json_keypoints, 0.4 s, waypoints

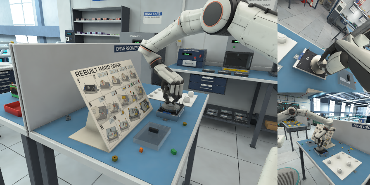R 615 -260 70, -3 -1 -100, -98 -20 3, 0, tips 21 49 177, 30 79 177, 9 62 105, -14 57 94, -30 56 84. Base. Camera 182 433 369, 66 -69 -31, -71 -70 4
{"arm": {"points": [618.8, -259.3, 189.7, 625.1, -258.3, 69.4, 605.2, -262.4, 70.1], "thumb": [21.1, 48.8, 176.5], "index": [30.4, 78.8, 177.2], "middle": [9.1, 61.9, 105.4], "ring": [-14.2, 57.1, 93.9], "little": [-30.0, 55.6, 84.2]}, "base": [0.0, 0.0, 0.000]}

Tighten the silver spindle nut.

{"arm": {"points": [614.1, -257.6, 191.3, 618.4, -252.5, 71.0, 607.5, -270.0, 71.7], "thumb": [21.3, 48.7, 176.5], "index": [30.5, 79.6, 177.4], "middle": [9.1, 62.0, 104.9], "ring": [-14.2, 57.2, 93.9], "little": [-30.5, 55.7, 83.9]}}
